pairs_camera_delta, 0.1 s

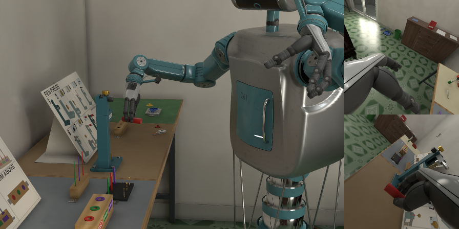R -157 14 1889, -8 98 19, -22 17 -96, 15, tips 15 33 124, 23 63 125, 6 63 125. L 249 -81 1045, -72 68 -15, -61 -50 61, 96, tips 15 12 123, 21 -106 124, 4 -106 125. Base. Camera 628, 0 -97 -25

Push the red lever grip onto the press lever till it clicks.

R: position x=-11 y=-18 z=-9 rotation rx=-1.8 ry=+13.3 rz=+4.6 grip=-14 thumb thumb_x=+3 thumb_y=+23 thumb_z=-10 index index_x=-1 index_y=-11 index_z=-4 middle middle_x=+0 middle_y=-12 middle_z=-5 | L: position x=+0 y=+0 z=+0 | base forward=+0 left=+0 turn_left=+0.0
